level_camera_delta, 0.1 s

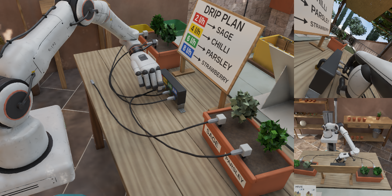R 41 644 921, 23 93 -30, 35 -37 -86, 6, tips 24 47 154, 25 87 157, 9 61 105, -14 58 93, -30 55 85. Base. Camera 683, 0 59 81, 100 0 0

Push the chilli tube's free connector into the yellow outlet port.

R500500500500500500494t500505500i501495500m500500500r500500500l501500500 B500500500
